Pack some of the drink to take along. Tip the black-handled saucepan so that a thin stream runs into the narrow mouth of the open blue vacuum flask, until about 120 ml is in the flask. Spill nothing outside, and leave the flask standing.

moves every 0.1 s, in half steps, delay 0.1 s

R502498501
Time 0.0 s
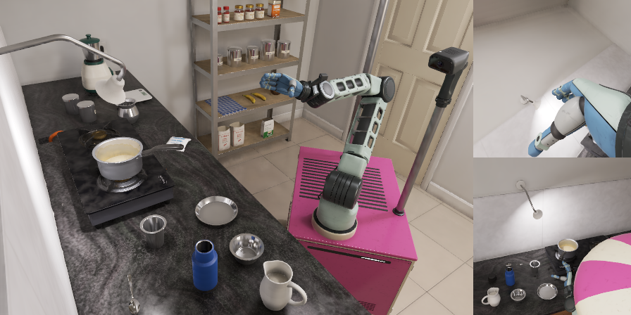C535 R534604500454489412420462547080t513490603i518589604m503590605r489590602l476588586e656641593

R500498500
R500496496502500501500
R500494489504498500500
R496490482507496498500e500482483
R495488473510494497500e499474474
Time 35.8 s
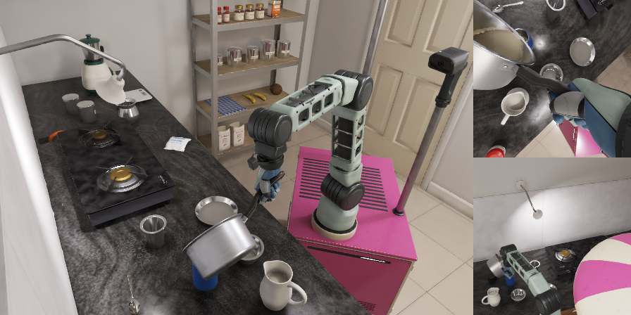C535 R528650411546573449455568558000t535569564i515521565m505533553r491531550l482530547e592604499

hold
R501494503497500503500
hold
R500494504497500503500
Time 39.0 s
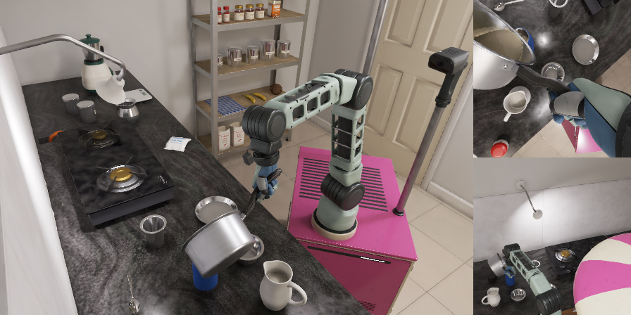C535 R527649413549568446458573554000t535569563i515521565m505533553r491531550l482530547e592604500

R500494504497500503500
R500496504496500500500
hold
hold
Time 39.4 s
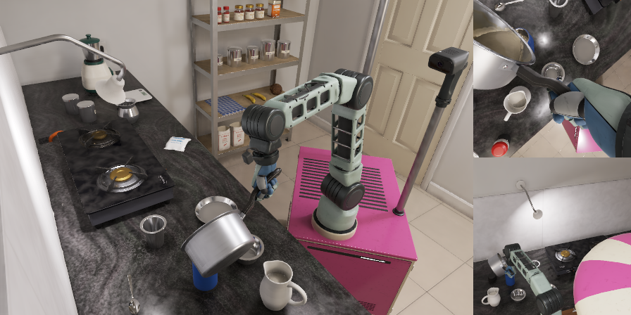C535 R526649413549567445459574553000t535569563i515521565m505533553r491531550l482530547e592604500

R501494503
hold
R501494503497500503500
hold
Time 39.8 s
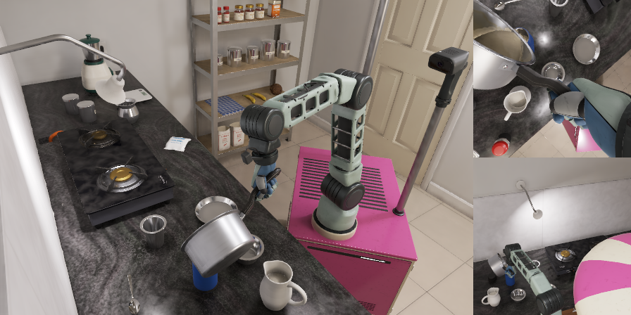C535 R526649413550567445459574553000t535569563i515521565m505533553r491531550l482530547e591604500

hold
hold
R501496503497500501500
hold
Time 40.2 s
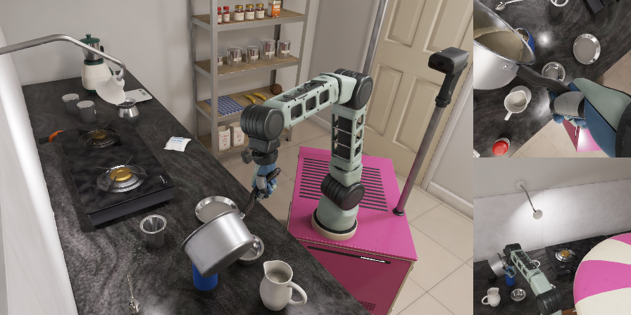C535 R526649413550567445459574553000t535569563i515521565m505533553r491531550l482530547e592604500

hold
hold
hold
hold
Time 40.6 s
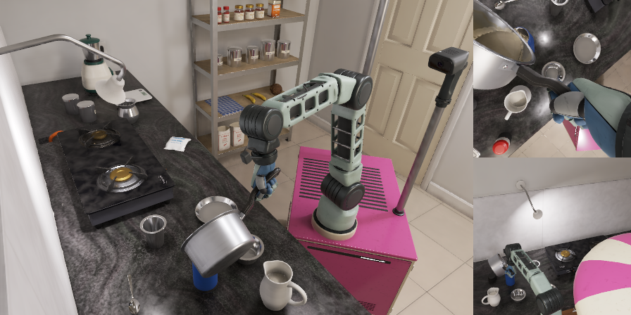C535 R526649413550566444459575553000t535569563i515521565m505533553r491531550l482530547e591604500

R503494503
R503494503497498503500
R500494504
R500494504497500503500
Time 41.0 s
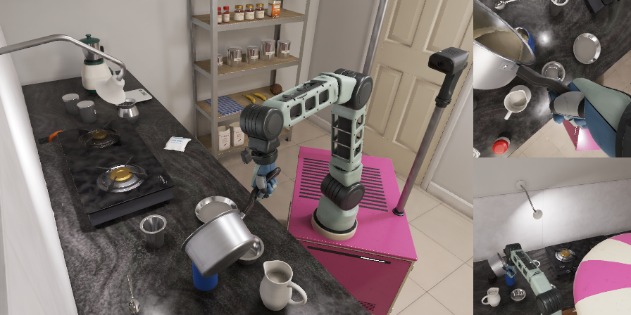C535 R526649413550566444459575552000t535569563i515521565m505533553r491531550l482530547e591604500

hold
R501496503497500501500
R500496504
R500494504495500502500
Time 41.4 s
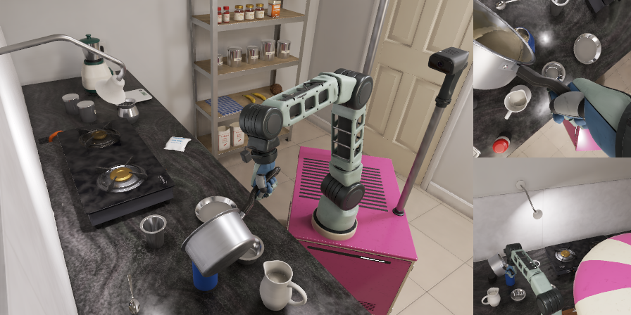C535 R526649414551566444459575552000t535569563i515521565m505533553r491531550l482530547e591604500

hold
hold
R501496503497500501500
hold
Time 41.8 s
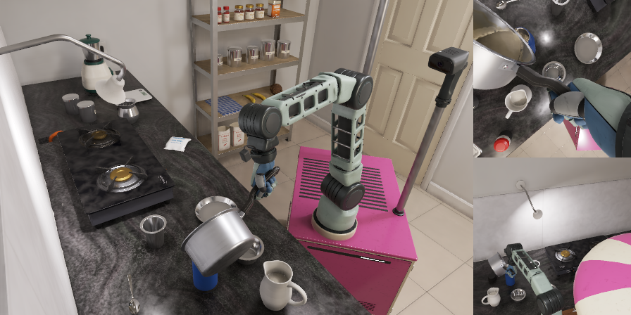C535 R526648414551565443460576551000t535569563i515521565m505533553r491531550l482530547e592604500

hold
R500494504497500503500
hold
R501496503497500501500
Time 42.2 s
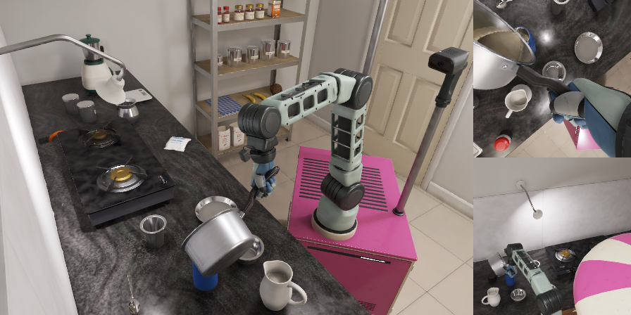C535 R526648414552564443460577550000t535569563i515521565m505533553r491531550l482530547e592604500

R501496503
R500494504495500502500
R500494504
R501496503497500501500
